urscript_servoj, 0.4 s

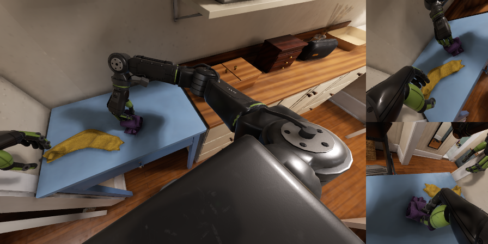R joints 72 16 -69 73 97 -87 -66, 476 -2 192, 6 -9 -99, -50 86 -10, 5, tips 14 29 126, 21 48 125, 4 51 126, -13 47 121, -27 49 110. L joints 33 65 -13 128 77 -84 12, 403 267 285, 0 1 -100, -84 54 0, 41, tips 15 -19 124, 21 -75 125, 4 -74 125, -13 -75 122, -28 -77 109. Torso joints 412. Base. Camera 81 -36 641, 46 -29 -84, -53 -85 0
servoj([1.2637, 0.2717, -1.2060, 1.2739, 1.6983, -1.5195, -1.1567]) # right
rq_move(241) # right
set_thumb([0.014, 0.029, 0.126]) # right
set_index([0.021, 0.048, 0.125]) # right
set_middle([0.004, 0.051, 0.126]) # right
set_ring([-0.013, 0.047, 0.121]) # right
set_little([-0.027, 0.049, 0.110]) # right
servoj([0.5691, 1.1298, -0.2267, 2.2266, 1.3404, -1.4675, 0.2070]) # left
rq_move(147) # left
set_thumb([0.015, -0.019, 0.124]) # left
set_index([0.021, -0.075, 0.125]) # left
set_middle([0.004, -0.074, 0.125]) # left
set_ring([-0.013, -0.075, 0.122]) # left
set_little([-0.028, -0.077, 0.109]) # left
set_torso([0.412])
set_base([0.000, 0.000, 0.0000])

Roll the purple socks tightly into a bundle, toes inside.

servoj([1.3575, 0.0920, -1.3910, 1.3615, 1.4672, -1.5609, -0.8878]) # right
rq_move(255) # right
set_thumb([0.016, 0.051, 0.120]) # right
set_index([0.020, 0.041, 0.123]) # right
set_middle([0.005, 0.047, 0.124]) # right
set_thumb([0.015, -0.018, 0.124]) # left
set_middle([0.005, -0.074, 0.125]) # left
set_base([0.000, 0.000, -0.0001])
